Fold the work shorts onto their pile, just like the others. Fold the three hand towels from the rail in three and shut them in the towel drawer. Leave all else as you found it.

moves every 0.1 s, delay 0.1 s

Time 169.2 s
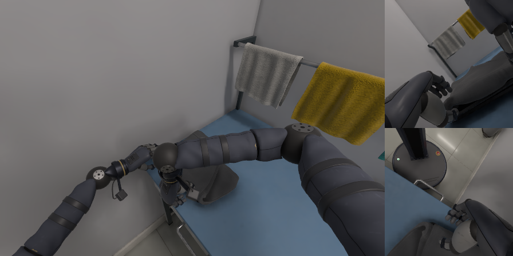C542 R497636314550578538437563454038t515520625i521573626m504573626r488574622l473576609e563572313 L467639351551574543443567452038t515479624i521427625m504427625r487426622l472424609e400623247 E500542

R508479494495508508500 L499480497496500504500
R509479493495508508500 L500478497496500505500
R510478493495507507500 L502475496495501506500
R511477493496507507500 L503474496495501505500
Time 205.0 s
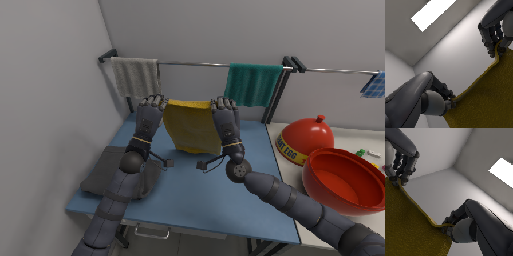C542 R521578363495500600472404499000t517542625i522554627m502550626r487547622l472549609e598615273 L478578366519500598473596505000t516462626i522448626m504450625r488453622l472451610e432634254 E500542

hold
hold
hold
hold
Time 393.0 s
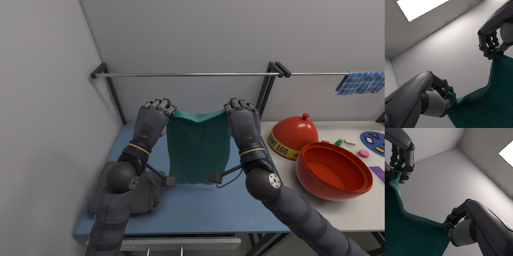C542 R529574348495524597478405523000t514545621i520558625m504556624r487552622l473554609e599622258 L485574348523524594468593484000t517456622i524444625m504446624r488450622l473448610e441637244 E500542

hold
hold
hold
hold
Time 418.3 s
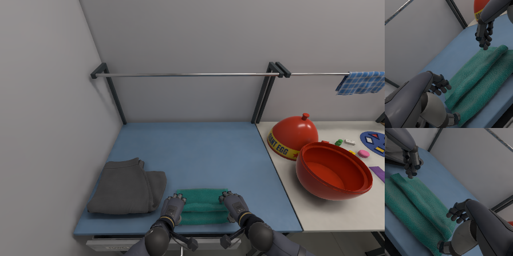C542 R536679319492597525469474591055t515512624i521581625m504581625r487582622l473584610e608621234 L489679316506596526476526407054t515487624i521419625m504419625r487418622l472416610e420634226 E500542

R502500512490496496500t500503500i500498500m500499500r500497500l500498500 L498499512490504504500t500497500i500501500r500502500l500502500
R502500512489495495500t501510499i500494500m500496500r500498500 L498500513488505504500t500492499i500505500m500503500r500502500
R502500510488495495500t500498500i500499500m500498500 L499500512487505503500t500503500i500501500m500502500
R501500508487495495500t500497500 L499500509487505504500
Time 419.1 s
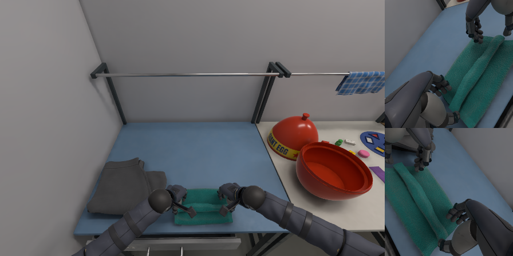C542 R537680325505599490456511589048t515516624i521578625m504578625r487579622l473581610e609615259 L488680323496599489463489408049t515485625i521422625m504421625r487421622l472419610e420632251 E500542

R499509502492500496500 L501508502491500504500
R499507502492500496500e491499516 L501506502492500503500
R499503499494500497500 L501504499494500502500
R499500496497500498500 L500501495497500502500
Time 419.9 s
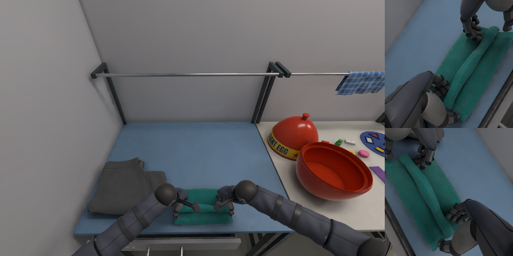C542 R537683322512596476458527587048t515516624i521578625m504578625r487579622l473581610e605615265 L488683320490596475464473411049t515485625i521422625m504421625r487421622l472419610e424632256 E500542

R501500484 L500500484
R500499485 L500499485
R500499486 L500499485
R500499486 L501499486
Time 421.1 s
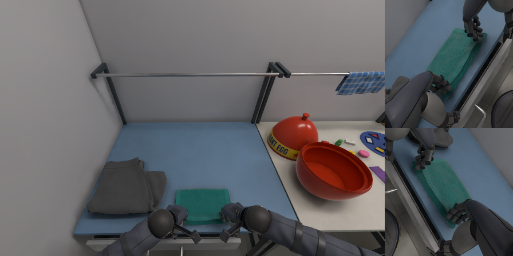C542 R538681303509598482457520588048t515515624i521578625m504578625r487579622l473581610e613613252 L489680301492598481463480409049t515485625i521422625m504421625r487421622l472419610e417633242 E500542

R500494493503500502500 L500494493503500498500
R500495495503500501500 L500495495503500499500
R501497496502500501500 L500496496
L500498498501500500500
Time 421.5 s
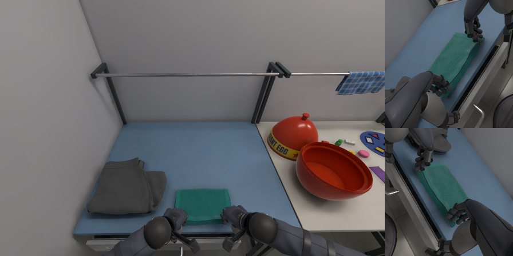C542 R538678300506599487457514589048t515515624i521578625m504578625r487579622l473581610e616612248 L489678298495599487463485408049t515485625i521422625m504421625r487421622l472419610e415632238 E500542

R500500500
hold
hold
hold
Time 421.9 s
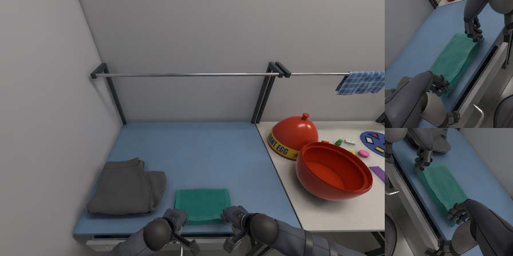C542 R538678300506599487457514589048t515515624i521578625m504578625r487579622l473581610e616612247 L489678298495599487463486408049t515485625i521422625m504421625r487421622l472419610e415632237 E500542

R500500501 B499500500
R500500502 B498500500
R500500503 B496500500
R500500505 B495500500
R500499506 B494500500
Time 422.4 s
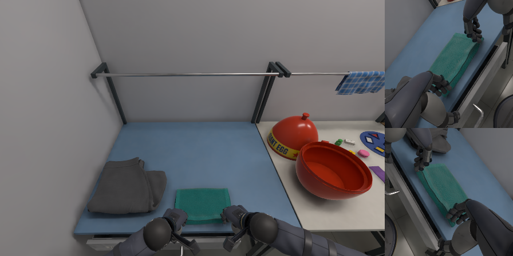C542 R538678301506599487457514589048t515515624i521578625m504578625r487579622l473581610e616612247 L489678298495599487463486408049t515485625i521422625m504421625r487421622l472419610e415632237 E500542

R500499507 B493500499
R500500508 B492500499
R500500508 B491500499
R500500510 B490500500
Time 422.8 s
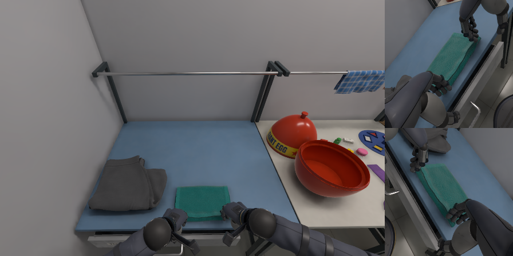C542 R538678304506599487457514589048t515515624i521578625m504578625r487579622l473581610e615612249 L489678298495599487463486408049t515485625i521422625m504421625r487421622l472419610e415632237 E500542

R500499511 B489500500
R500499512 B489500500
R500500512 B488500500
R500500513 B487500500
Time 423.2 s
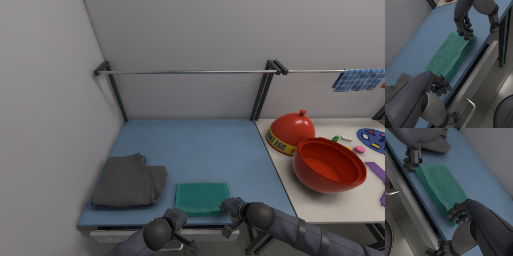C542 R538678308506599487457514589048t515515624i521578625m504578625r487579622l473581610e614612251 L489678298495599487463486408049t515485625i521422625m504421625r487421622l472419610e415632237 E500542

R500500514 B486500500
R500500514 B485500499
R500500515e497499511 B484500499
R500500515e497498511 B484500500
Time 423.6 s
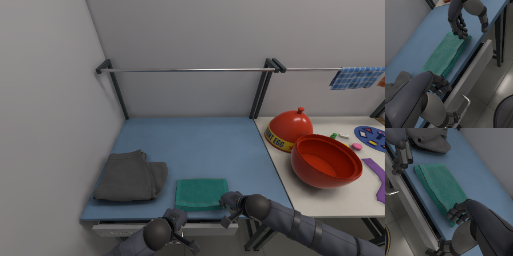C542 R538678315506599487457514589048t515515624i521578625m504578625r487579622l473581610e612613255 L489678298495599487463486408049t515485625i521422625m504421625r487421622l472419610e415632237 E500542

R500499516 B484500500
R500499516 B484500500
R500500517 B484500500
R500500517 B483500500
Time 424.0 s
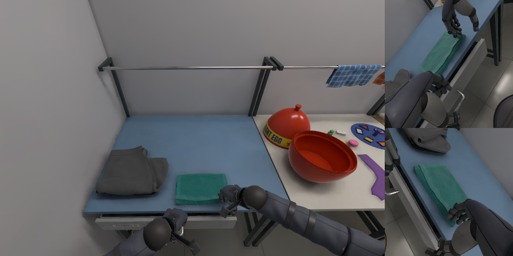C542 R538678322506599487457514589048t515515624i521578625m504578625r487579622l473581610e610612260 L489678298495599487463486408049t515485625i521422625m504421625r487421622l472419610e415632237 E500542

R500500517 B483500500
R500500516 B483500500
R500499516 B484500500
R500500516 B484500499
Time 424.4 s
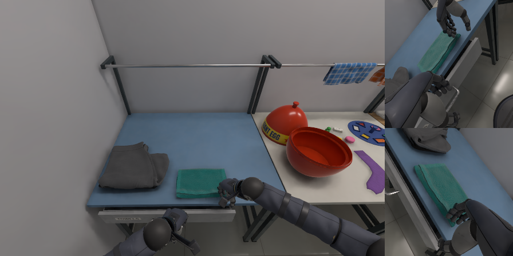C542 R538678330506599487456514589048t515515624i521578625m504578625r487579622l473581610e608613265 L489678298495599487463486408049t515485625i521422625m504421625r487421622l472419610e415632237 E500542

R500500517 B484500499
R500500516 B484500500
R500499515 B484500500
R500500514 B485500500
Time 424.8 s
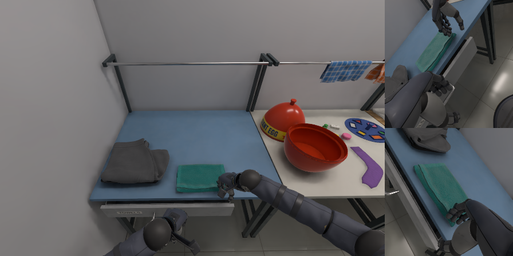C542 R538678337506599487457514589048t515515624i521578625m504578625r487579622l473581610e605613268 L489678298495599487463486408049t515485625i521422625m504421625r487421622l472419610e415632237 E500542

R500500514 B486500500
R500500514 B487500500
R500500513 B487500500
R500500512 B488500500
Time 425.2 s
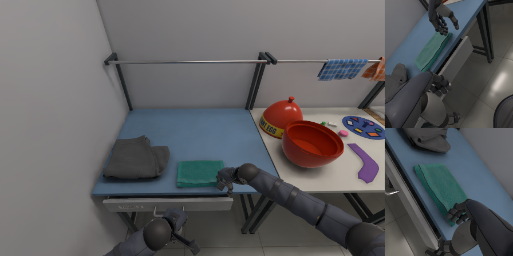C542 R538678343506599487456514589048t515515624i521578625m504578625r487579622l473581610e602612272 L489678298495599487463486408049t515485625i521422625m504421625r487421622l472419610e415632237 E500542

R500499510 B489500500
R500500509 B490500500
R500500510 B491500501
R500500509 B492500501
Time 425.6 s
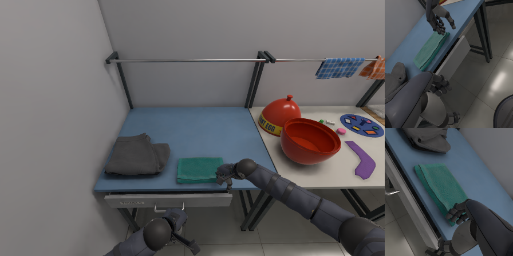C542 R538678348506599487457514589048t515515624i521578625m504578625r487579622l473581610e600612275 L489678298495599487463486408049t515485625i521422625m504421625r487421622l472419610e415632237 E500542

R500500507 B492500500
R500500505 B493500500
R500500505 B495500500
R500500504 B497500500
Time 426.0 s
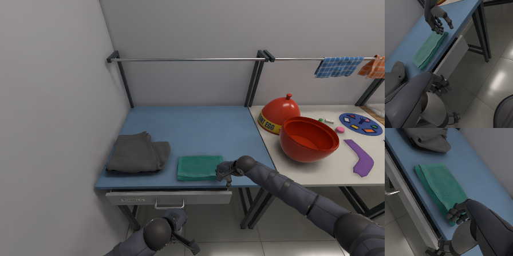C542 R538678351506599487457514589048t515515624i521578625m504578625r487579622l473581610e598612277 L489678298495599487463486408049t515485625i521422625m504421625r487421622l472419610e415632237 E500542

R499500503 B497500500
R500500502
hold
hold
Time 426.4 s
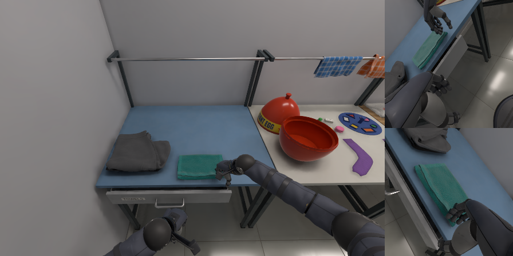C542 R538678352506599487456514589048t515515624i521578625m504578625r487579622l473581610e598612277 L489678298495599487463486408049t515485625i521422625m504421625r487421622l472419610e415632237 E500542

hold
hold
R500499500 L500502500
Re502503501 L500505500e500505500
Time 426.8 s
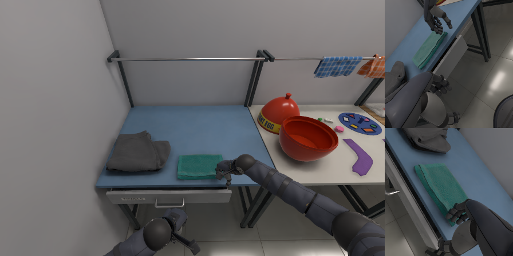C542 R538678352506599487457514589048t515515624i521578625m504578625r487579622l473581610e598612278 L489678298495599487463486408049t515485625i521422625m504421625r487421622l472419610e415632237 E500542

Re503507501 L500509499e500511500
Re504510501 L500512500e500514500
Re505511502 L500515500e500516500
Re505512502 L500517500e500518500
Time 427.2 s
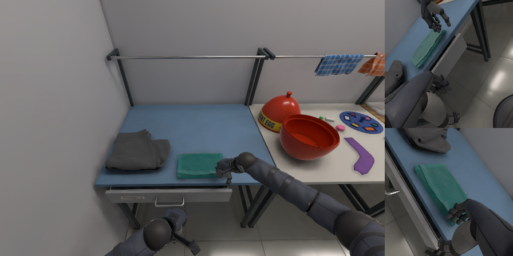C542 R538674352506599487457514589048t515515624i521578625m504578625r487579622l473581610e599610278 L489678298495599487463486408049t515485625i521422625m504421625r487421622l472419610e415632237 E500542

Re505513502 L500518500e500519500
Re504513503 L500518500e500519500
Re504512503 L500517500e500517500
R500500500e503510502 L500514500e500515500
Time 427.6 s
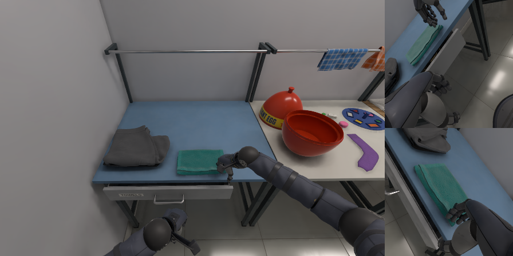C542 R538666353506599487457514589048t515515624i521578625m504578625r487579622l473581610e601608279 L489678298495599487463486408049t515485625i521422625m504421625r487421622l472419610e415632237 E500542

Re502508502 L500511500e500512500
R500501500 L500508500e500508500
L500504500e500503500
hold
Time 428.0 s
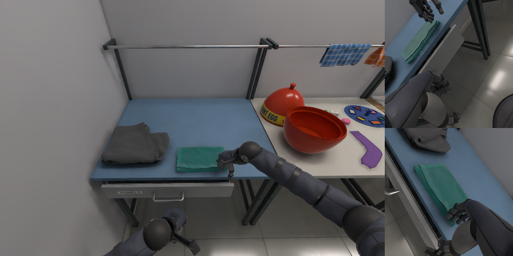C542 R538661352506599487457514589048t515515624i521578625m504578625r487579622l473581610e602607280 L489678298495599487463486408049t515485625i521422625m504421625r487421622l472419610e415633237 E500542

hold
hold
L499500500502499499500
L498500500505498499500l500501500
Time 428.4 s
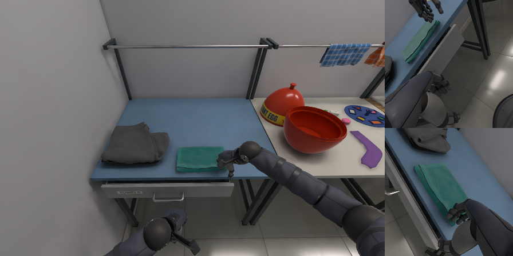C542 R538661353506599487457514589048t515515624i521578625m504578625r487579622l473581610e602606280 L489678298495599487463486408049t515485625i521422625m504421625r487421622l472419610e415632237 E500542

L497501500508497498500
L496502501510496497500t500498500r500501500
L495502503512495497500t500499500i500501500m500501500
L495502504514494497500t500499500m500500501
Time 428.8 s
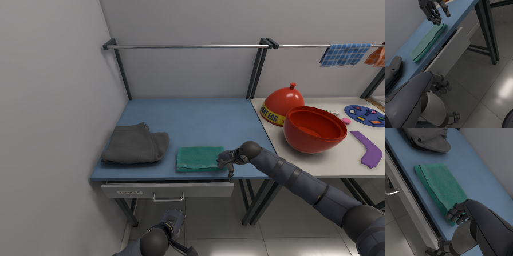C542 R538661353506599487457514589048t515515624i521578625m504578625r487579622l473581610e602606280 L487678299499600500468500405048t515484625i521422625m504421625r487421622l472420610e413632232 E500542

L494504505515494496500m500501500
L494504505515494496500t500499500r500501500l501501500
L493505506514494497500i500501500
L494505508514494496500i500501500r500501500e506500480
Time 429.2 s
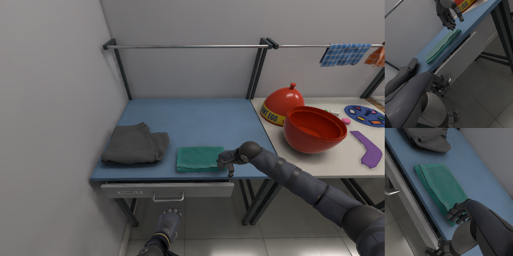C542 R538661353506599487457514589048t515515624i521578625m504578625r487579622l473581610e602606280 L485680302503597522477522405047t515484625i521422625m504422625r487422622l472420610e413631221 E500542

L494506509515494496500t500495499i500502500m500501500l500501500e509500481
L494506509515495497500t500499500i500500501m500499500r500501500
L493506509515496497500t500495499i500502500m500501500
L492506510515498497500t500501500i500501500m500499500r500501500l500501500
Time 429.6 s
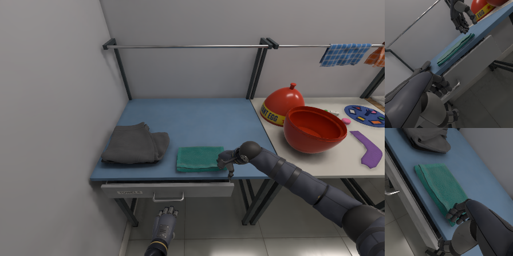C542 R538661353506599487457514589048t515515624i521578625m504578625r487579622l473581610e602606280 L482682307506590543487544411043t515481624i521423626m504422625r488423622l473421609e417631213 E500542

L491507511515501497500m500502500r500501500
L489508513515503497500i500501500m500503500r500501500l500501500
L489509516516503497500t500496500i500503500m500501500r500501500l500501500
L490509518516503497500t500499500i500501500m500502500r500502500l500502500
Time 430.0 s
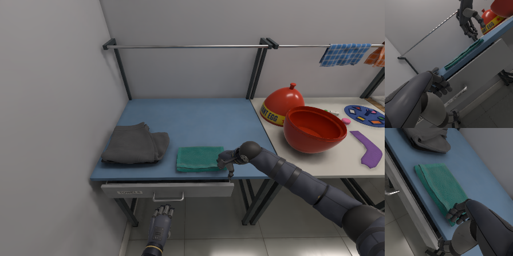C542 R538661353506599487457514589048t515515624i521578625m504578625r487579622l473581610e602606280 L478685313510578562488563423042t515481624i521425625m504425625r488424622l473422609e418631211 E500542

L491510519516503497500t500496500i500502500m500501500
L492511520515503497500t499500500m500502500r500502500l500502500
L495512522514503497500t500497500i500503500m500500501
L498513524512502497500t499500500i500501500m500502500r500502500l500502500
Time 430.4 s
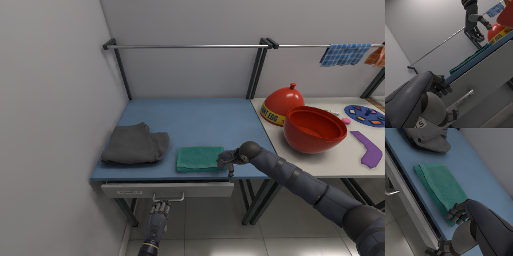C542 R538661353506599487457514589048t515515624i521578625m504578625r487579622l473581610e602606280 L475689322516560578487580441037t515478624i521427625m504426625r488426622l472424609e415632226 E500542

L502514525t500497500i500502500m500501500
L504515524501501500500t500501500i500501500
L505513520t500501500i501500500m500502500r500501500
L504510516t500501500i500499500
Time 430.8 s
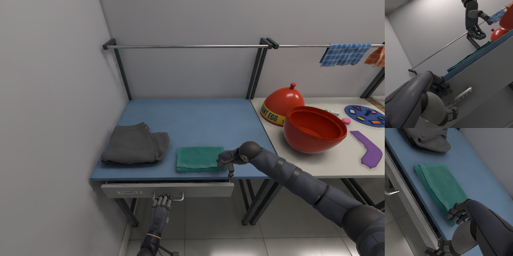C542 R538661352506599487457514589048t515515624i521578625m504578625r487579622l473581610e602606280 L476695333519553583488585449034t515477624i521430625m504427625r488428622l472426609e423635240 E500542

L503506509
L501502502
hold
Lt500496500i500505500m500504500r500504500l500503500
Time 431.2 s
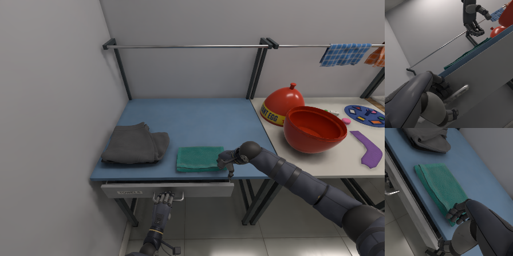C542 R538661352506599487457514589048t515515624i521578625m504578625r487579622l473581610e602606280 L477697336519553583488585448035t515478624i521428625m504429625r488428622l472426609e427635245 E500542

Lm500505500r500505500l500504500
Lt500496500i500505500m500505500r500505500l500504500
Lt500496500i500504500m500504500r500504500l500505500
Lt500499500i500501500m500501500
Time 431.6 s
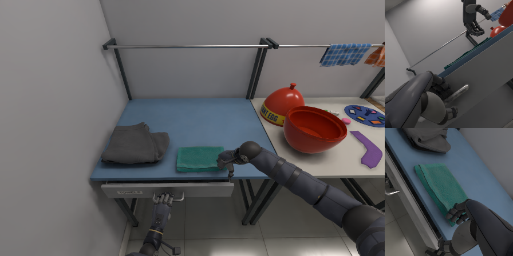C542 R538661352506599487457514589048t515515624i521578625m504578625r487579622l473581610e602606280 L477697336519553582488585448025t515474624i521434625m504434625r488433622l472430609e427635245 E500542

Lt501492498i500505499m500502499
Lt500498500i500504500m500503500r500503500l500504500
Lt500497500i500505500m500504500r500505500l500506500
Lt499499501i500504500m500504500r500505500l500506500
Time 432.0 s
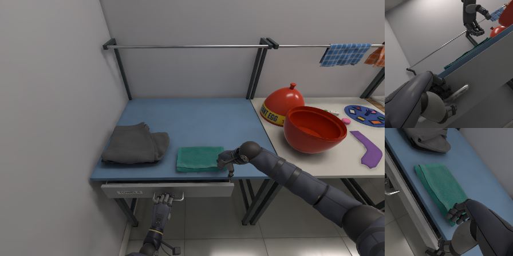C542 R538661353506599487457514589048t515515624i521578625m504578625r487579622l473581610e602606280 L477697336519553582488585448017t516469624i521438625m504437625r488436622l472434610e427635245 E500542

Lt500497500i500505500m500505500r500505500l500506500
Lt500497500i500505500m500504500r500505500l500506500
Lt500496500i500499500m500504500r500505500l500506500
Li500499499m500505500r500505500l501506500
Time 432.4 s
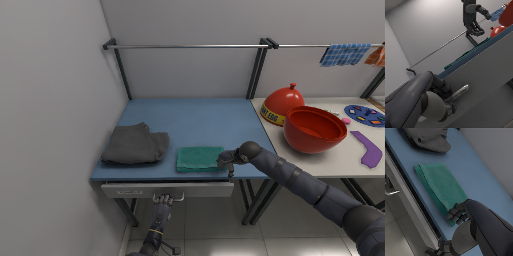C542 R538661353506599487457514589048t515515624i521578625m504578625r487579622l473581610e602606280 L477697336519553582488585448010t515467624i521442626m504442625r488443622l472442610e427635245 E500542

Lt500496500r500505500
Lt500496500m500505500r500504500
Lt500496500m500504500
Lt500495498i500502499m500501499r500500499l500500499
